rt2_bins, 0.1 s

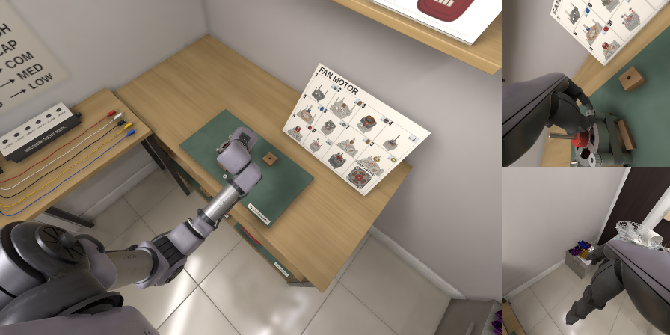R 403 -363 247, 31 13 -94, 39 -92 0, 96, tips 15 -12 123, 26 105 124, 5 106 125, -16 106 122, -40 102 103. L 515 373 104, 5 37 -93, -97 -19 -13, 1, tips 15 -34 124, 21 -58 125, 5 -44 67, -11 -40 59, -27 -38 54. Base. Head 43 63. Camera 206 43 833, 33 31 -89, 68 -73 0

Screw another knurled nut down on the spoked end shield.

0 128 128 128 128 128 128 0 128 128 128 128 128 128 128 128 128 128 128 128 128 128 128 128 128 128 127 128 100 255 128 130 129 128 126 129 128 128 126 128 128 128 128 128 127 128 128 128 128 128
